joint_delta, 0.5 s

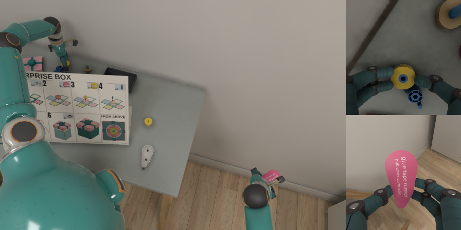R joints 62 73 -47 107 -126 63 -21, 597 -300 102, 63 4 -77, -20 -96 -21, 27, tips 0 -23 145, 12 24 146, -12 18 146. L joints 90 95 -123 59 -47 59 -145, 365 701 11, 1 0 -100, -36 -93 0, 31, tips 0 25 129, 12 -22 131, -12 -23 130. Torso joints 466. Base. Camera 70 -284 1077, 40 35 -85, 74 -66 8

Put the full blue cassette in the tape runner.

R500499500499500500499485t500532485i500470486m500474487 L700612538755214603911485t500493498i500504499m500506499 B500500500
